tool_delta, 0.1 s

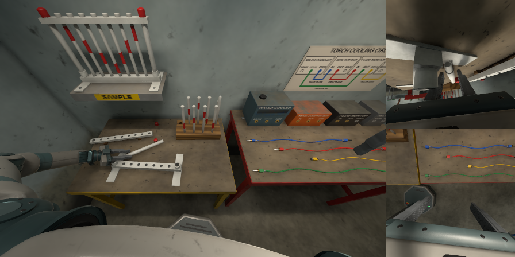R 584 346 195, 0 100 0, 99 0 -15, 128. L -447 799 446, 71 58 40, -49 0 87, 41. Base. Camera 828, 0 76 65, 100 0 0

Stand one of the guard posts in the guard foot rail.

R500501500 L505500507500500500500 B500500500
